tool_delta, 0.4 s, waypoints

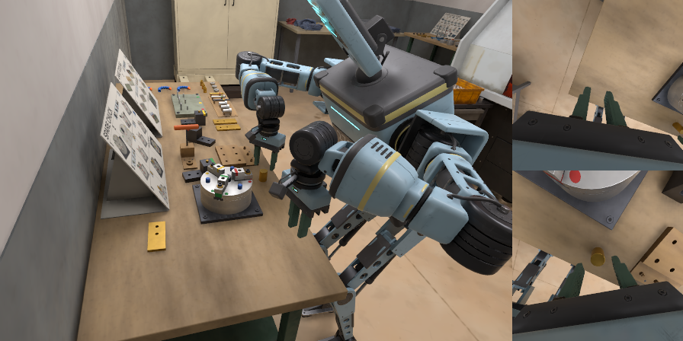R 74 593 997, -1 100 0, -86 -1 51, 51. L 129 489 561, 0 100 0, -48 0 88, 26. Base. Camera 661, 4 53 85, 100 -8 0

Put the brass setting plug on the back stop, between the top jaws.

R500500501500501500500 L482401493500500500500 B500500500
